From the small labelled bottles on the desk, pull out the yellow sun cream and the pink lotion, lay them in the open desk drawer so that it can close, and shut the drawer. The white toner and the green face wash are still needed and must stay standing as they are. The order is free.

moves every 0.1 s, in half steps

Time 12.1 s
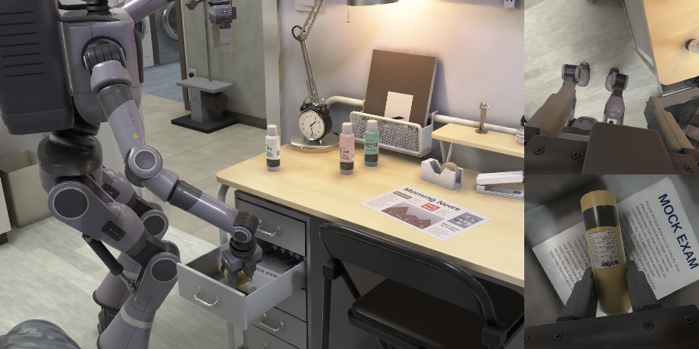C522 R475732622488594533585492552038e422640616 L468591727501600500527500404094e428550786

R501520498
R500512500
R499508502
R500502500
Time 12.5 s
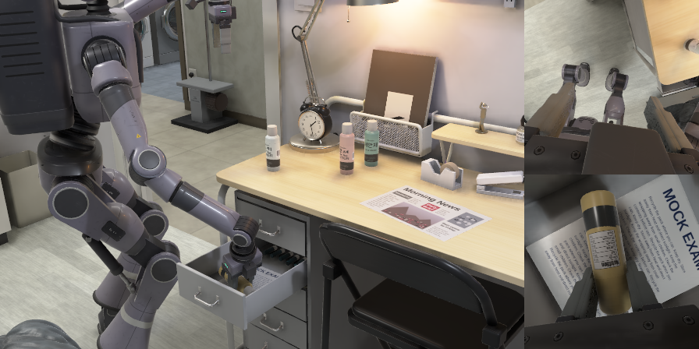C522 R475734622488594533585492552038e425640618 L468591727501600500527500404094e428550786

hold
hold
R500500500
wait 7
R500500500500500500514
hold
hold
hold
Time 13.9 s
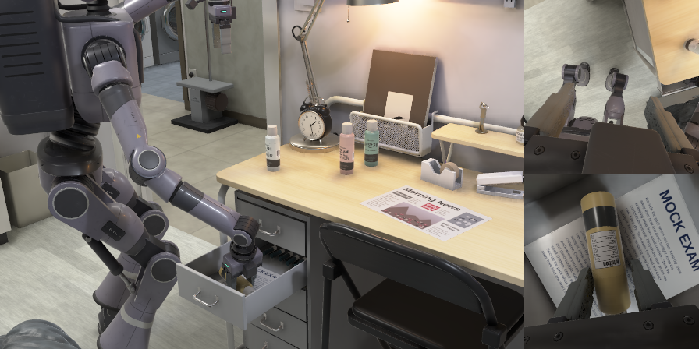C522 R475734622489594533585492552052e424640618 L468591727501600500527500404094e428550786

R498500499
R498492499
R497480498503500499500
R497460498506504499500
